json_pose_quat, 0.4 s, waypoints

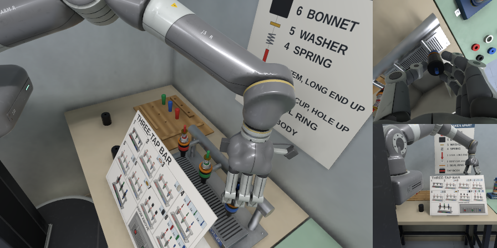R 708 -308 219, -3 -8 -100, -37 -93 9, 36, tips 0 -29 176, 30 23 177, 0 31 178, -30 23 177. Camera 473 -584 703, 22 73 -65, 97 -24 6
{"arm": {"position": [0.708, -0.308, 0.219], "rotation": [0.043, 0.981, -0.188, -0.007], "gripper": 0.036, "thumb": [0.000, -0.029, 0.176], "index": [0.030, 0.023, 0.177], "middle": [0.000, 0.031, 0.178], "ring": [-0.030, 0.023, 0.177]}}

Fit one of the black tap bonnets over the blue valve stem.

{"arm": {"position": [0.710, -0.309, 0.217], "rotation": [0.041, 0.854, -0.518, -0.022], "gripper": 0.021, "thumb": [0.000, -0.024, 0.175], "middle": [0.000, 0.021, 0.176]}}
